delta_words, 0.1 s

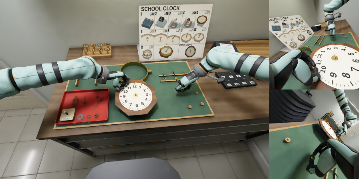R 242 485 342, -1 100 -1, -96 -1 -26, 7, tips 15 25 91, 15 50 92, 6 38 53. L -41 455 333, 39 87 -31, -64 1 -77, 0, tips 14 -31 90, 15 -48 92, 5 -37 62. Base. Head -5 46. Camera 520, 1 81 58, 100 -1 0

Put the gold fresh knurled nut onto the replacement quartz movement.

R left 25 up 3 near 5 tipaway 0 close 7t501504498i501496498m500500501 L down 1 tipaway 0 open 1t500500501i500501500m500500501 B500500500
